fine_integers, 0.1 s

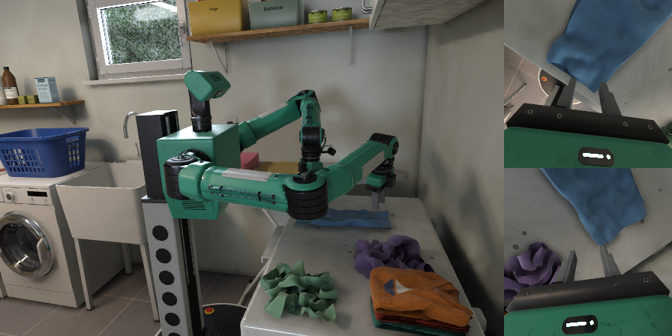R 665 -41 113, 0 21 -98, 48 86 19, 41. L 438 61 115, -2 -2 -100, 43 -90 1, 40. Base. Camera 508 -1176 551, -22 94 -26, 98 21 -6
66473,-4146,11329,-7598,-29784,-3191,4075,43808,6061,11519,30497,6854,-387,3988,0,0,0

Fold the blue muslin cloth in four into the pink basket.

65628,-4302,13009,-9566,-28998,-3525,4376,44761,8791,13360,29507,8822,-491,4388,-3,-1,-1
